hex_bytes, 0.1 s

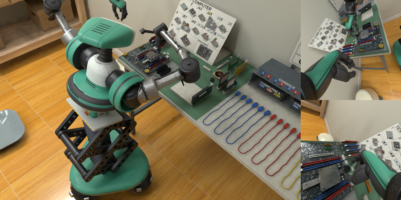R 46 1031 1375, 1 100 0, 11 0 99, 19, tips 15 23 125, 15 71 126, 7 43 73, -10 40 65, -21 39 57. L -199 939 1565, 1 100 1, -94 1 34, 13, tips 15 -33 125, 24 -61 126, 7 -61 126, -10 -41 66, -21 -39 59. Base. Camera 1964, -1 74 67, 100 1 0

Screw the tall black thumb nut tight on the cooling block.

7F38007FD80E8035A4CCD800800800800800800800800800800800800800800800800800800800800800DB5800800800800800800800800800800800800800800800800800800
